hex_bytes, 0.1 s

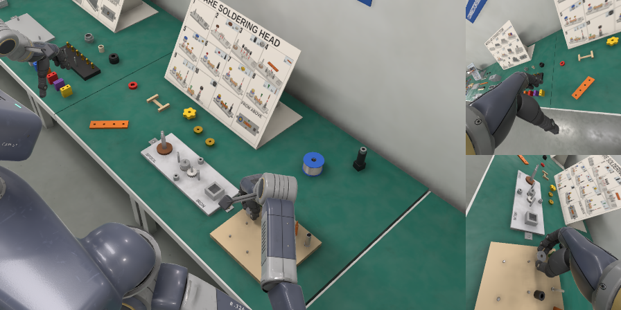R 40 1054 767, 0 100 -1, -28 1 96, 19, tips 15 29 124, 24 62 125, 6 64 125, -10 41 57, -22 41 52. L -472 903 1081, 0 100 0, -31 0 -95, 96, tips 15 12 123, 21 -106 124, 4 -106 125, -13 -107 122, -28 -104 102. Base. Camera 1097, 0 74 67, 100 0 0

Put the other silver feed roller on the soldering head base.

8508787A6800803895F4E8098127FD80080080080080080080080D7FA800800800800800800800800800000800800800800800800800800800800800800800800800800800800
